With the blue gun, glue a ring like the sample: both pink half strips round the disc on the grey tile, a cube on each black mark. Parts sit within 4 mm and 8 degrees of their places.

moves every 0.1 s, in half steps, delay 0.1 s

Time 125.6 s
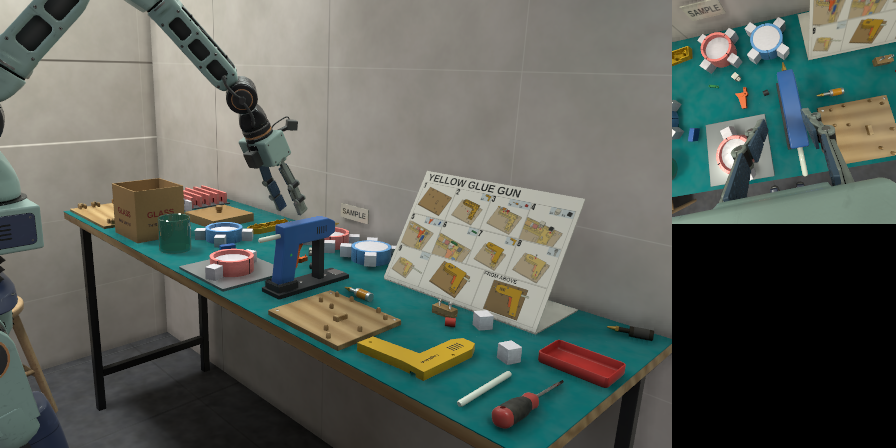C515 R477579579536588530571495429062e395458527

R558500418506510493500
R558500418506512493500
R560500417506512493505
R560502417508512492500
R558504418508512492500
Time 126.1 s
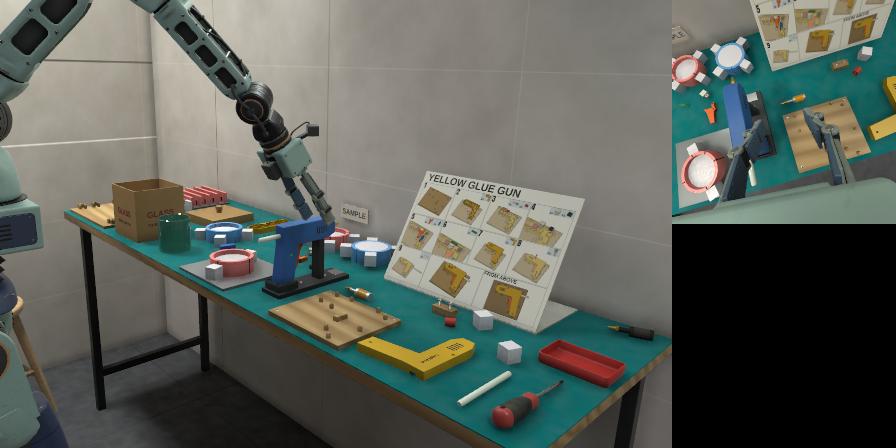C515 R494579556545584531562495422071e402461510

R556508419506512493500
R557514421506512493505
R557522421508512492500
R557528421507514490504
R556534423507514490500
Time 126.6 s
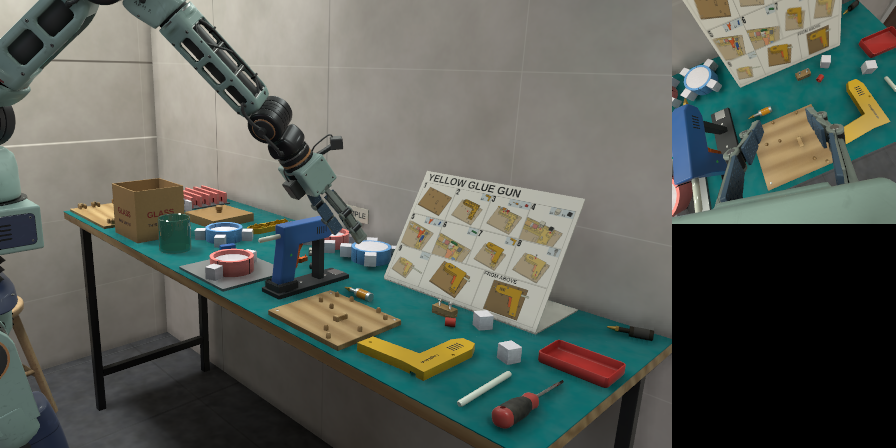C515 R510583533554579530552497415077e410470493

R553538427507514490500
R551544427507514490503
R547546432508512492504
R538540446506510493500
R529532461504508494500
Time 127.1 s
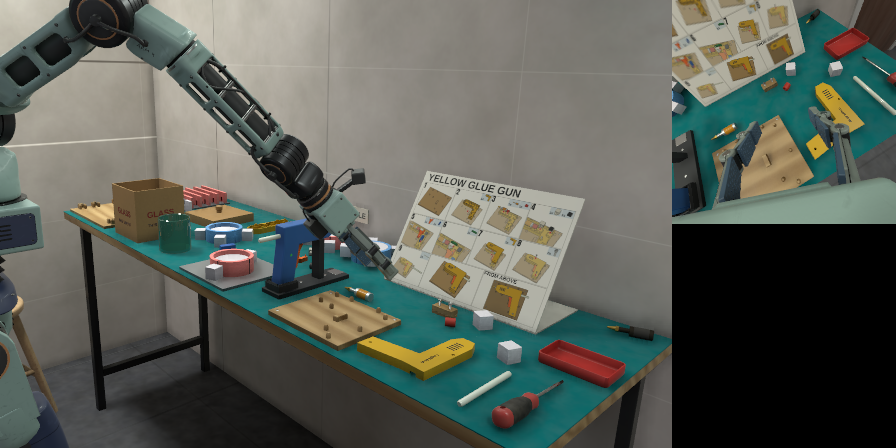C515 R524594513563573528541499409084e416487476

R515518480503506497500
R506506493
hold
R498500501
hold
